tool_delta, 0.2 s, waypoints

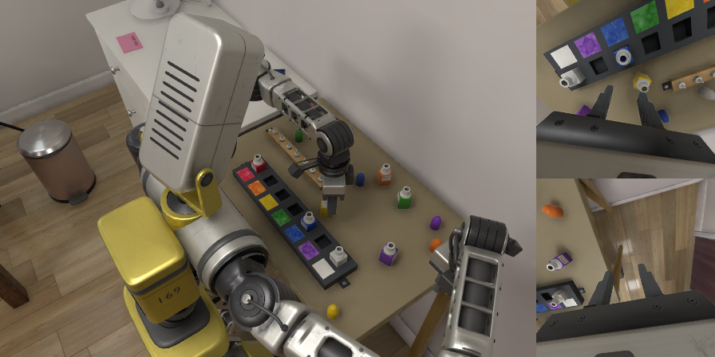R 300 831 388, 0 100 0, 54 0 -84, 44. L 96 861 653, 0 100 0, 5 0 100, 44. Base. Camera 962, -5 76 65, 100 6 0

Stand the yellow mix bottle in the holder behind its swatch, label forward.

R500500500 L505531508499500514501 B500500500
